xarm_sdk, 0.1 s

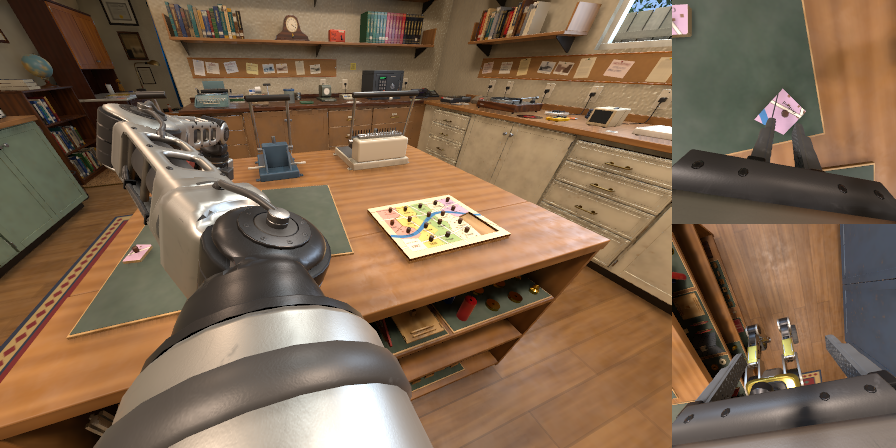R 305 -153 331, 0 0 -100, 0 -100 0, 110. L -95 781 70, -23 11 -97, 43 90 0, 24. Base. Head 72 35. Camera 67 84 404, 25 78 -57, 95 -31 0
right.set_servo_cartesian([305.4, -153.0, 331.2, -180.0, 0.0, 0.0])
right.set_gripper_position(850)
left.set_servo_cartesian([-94.6, 780.8, 70.3, -179.7, -14.7, 154.3])
left.set_gripper_position(187)
base.move(0.0, 0.0, 0.0)
head.move(72.2, 34.8)

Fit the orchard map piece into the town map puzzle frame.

right.set_servo_cartesian([305.5, -153.0, 331.1, -180.0, 0.0, 0.0])
left.set_servo_cartesian([-105.7, 786.0, 64.4, -179.7, -15.1, 150.9])
